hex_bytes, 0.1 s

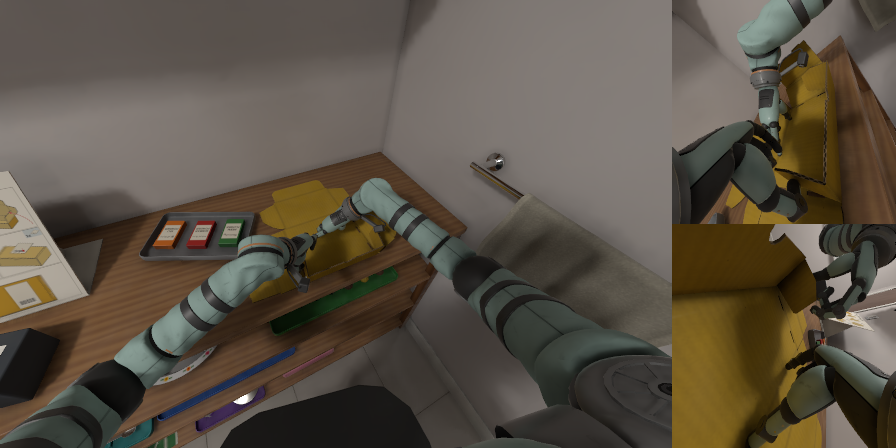R -15 549 469, -21 90 38, -89 -2 -45, 61, tips 13 -12 103, 13 87 104, 6 36 62. L -62 509 350, 6 98 16, -40 17 -90, 25, tips 13 -13 91, 13 -65 92, 5 -36 63. Base. Head -13 43. Camera 1420, 1 74 68, 100 -2 0

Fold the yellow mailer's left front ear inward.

8008008008008008006DE7FB81180280080080080080080085F7C381A80782A8D0B1D800800800800800800800800800800800800800800
